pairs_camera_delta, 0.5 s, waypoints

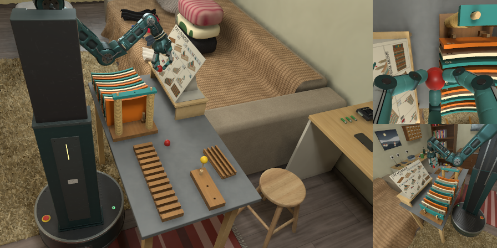R -137 -298 1678, -14 76 63, -98 -20 1, 25, tips 0 -21 152, 19 11 152, -18 10 152. Base. Camera 2014, 11 -74 -66

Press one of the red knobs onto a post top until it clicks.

position x=-30 y=+76 z=-70 rotation rx=-0.9 ry=+5.4 rz=+5.2 grip=-15 thumb thumb_x=+0 thumb_y=+13 thumb_z=-6 index index_x=-15 index_y=-11 index_z=-8 middle middle_x=+14 middle_y=-9 middle_z=-8
